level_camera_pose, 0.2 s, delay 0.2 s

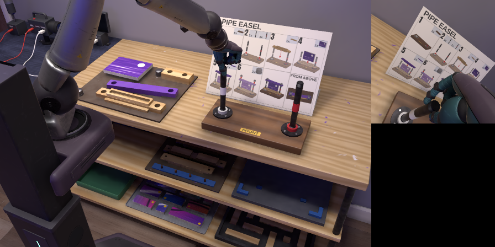R 97 636 1061, 0 100 0, 59 0 81, 0, tips 3 36 124, 27 55 125, 6 45 69, -10 42 62, -22 40 56. Base. Camera 847, -3 63 78, 100 4 0
R524659515500600500559500581000t500500500i500500500m500500500r500500500l500500500 B500500500

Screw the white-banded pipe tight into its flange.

Rt515511497i493490495m500500499
